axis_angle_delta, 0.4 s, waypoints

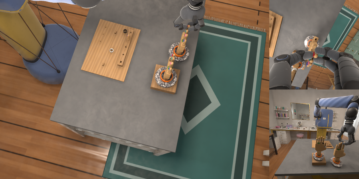R 1027 -105 1059, 5 -1 -100, 95 30 5, 1, tips 0 -14 158, 15 11 160, -15 9 160. Base. Camera 883 -809 2147, -5 29 -96, 98 20 1

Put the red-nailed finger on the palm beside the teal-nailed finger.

position: 0.0 0.0 -0.6; rotation: 0.22 -0.98 -0.01 0.1; gripper: 0.0; thumb: 0.0 0.3 -0.1; index: 0.0 -0.5 -0.3; middle: 0.0 -0.1 -0.1
base: 0.0 0.0 0.0
